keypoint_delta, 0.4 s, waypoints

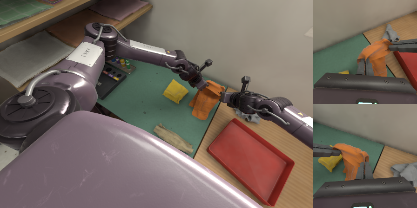R 364 560 390, 5 71 71, 100 0 -6, 3. L 271 560 456, 64 73 25, 36 0 -93, 2. Base. Head 35 59. Camera 747, 0 86 51, 100 0 0

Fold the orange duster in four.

R506504508496500500504500500 L506504510502500496498500504 B500500500
